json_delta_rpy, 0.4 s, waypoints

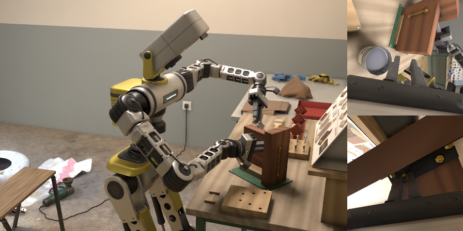R 454 179 969, 66 75 -8, -24 11 -96, 12. L 336 405 1007, 21 -74 -64, -29 -67 68, 24. Base. Camera 880 -1400 1667, -45 83 -33, 88 47 0

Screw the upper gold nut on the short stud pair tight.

{"right": {"position": {"x": -2.4, "y": 1.6, "z": -0.9}, "rotation": {"roll": -5.7, "pitch": -12.2, "yaw": 0.6}, "grip": 0.25}, "left": {"position": {"x": 0.2, "y": 0.0, "z": -0.2}}}
